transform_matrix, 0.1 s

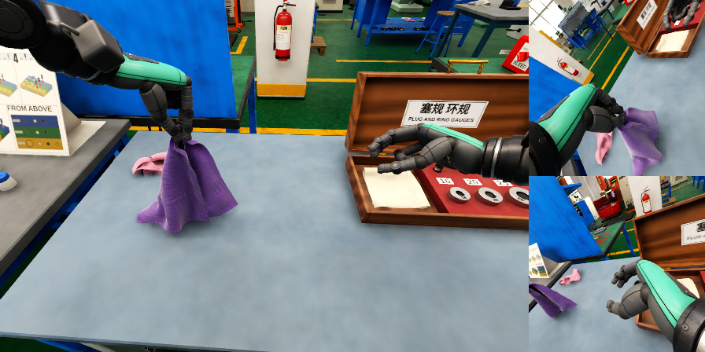R 487 -179 174, -1 87 -50, 100 1 0, 34, tips 15 22 124, 24 71 126, 6 71 125, -10 40 66, -21 39 59. L 466 167 231, 6 -3 -100, -84 55 -7, 0, tips 14 -38 125, 24 -47 125, 2 -47 125, -10 -43 56, -22 -42 51. Base. Head 4 36. Camera 148 6 445, 72 6 -69, 7 -100 -1
right matrix: -0.008 1.000 -0.012 0.487 0.498 0.014 0.867 -0.179 0.867 0.001 -0.498 0.174; gripper: 0.034; thumb: 0.015 0.022 0.124; index: 0.024 0.071 0.126; middle: 0.006 0.071 0.125; ring: -0.010 0.040 0.066; little: -0.021 0.039 0.059
left matrix: -0.546 -0.835 0.061 0.466 -0.838 0.545 -0.035 0.167 -0.004 -0.070 -0.998 0.231; gripper: 0.000; thumb: 0.014 -0.038 0.125; index: 0.024 -0.047 0.125; middle: 0.002 -0.047 0.125; ring: -0.010 -0.043 0.056; little: -0.022 -0.042 0.051
base: 0.000 0.000 0.000
head: 0.071 0.627

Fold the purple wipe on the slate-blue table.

right matrix: -0.007 1.000 -0.012 0.487 0.498 0.014 0.867 -0.179 0.867 0.000 -0.498 0.173
left matrix: -0.558 -0.825 0.088 0.476 -0.830 0.555 -0.057 0.146 -0.002 -0.105 -0.994 0.260; thumb: 0.017 -0.061 0.117; index: 0.020 -0.039 0.121; middle: 0.005 -0.038 0.120; little: -0.021 -0.041 0.051
